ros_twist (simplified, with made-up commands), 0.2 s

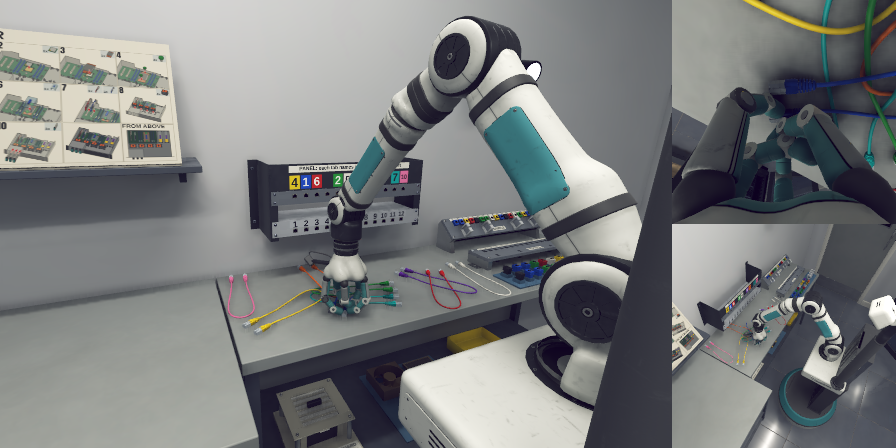R 547 100 867, -7 2 -100, -20 -98 0, 9, tips 0 -12 139, -15 4 115, 6 12 131, -7 9 135, 20 7 90. Base. Camera -142 447 1308, 87 -40 -27, -41 -91 2

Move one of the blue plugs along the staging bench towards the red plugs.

twist: {linear: {x: 0.000, y: 0.000, z: 0.000}, angular: {x: 0.00, y: 0.00, z: 0.00}}
gripper: {position: 0.000}
thumb: {thumb_x: 0.000, thumb_y: 0.037, thumb_z: -0.026}
index: {index_x: 0.000, index_y: 0.000, index_z: 0.000}
middle: {middle_x: 0.005, middle_y: -0.009, middle_z: 0.007}
ring: {ring_x: 0.020, ring_y: -0.025, ring_z: -0.014}
little: {little_x: 0.000, little_y: 0.000, little_z: 0.000}
cmd_vel: {linear: {x: 0.000, y: 0.000}, angular: {z: 0.00}}
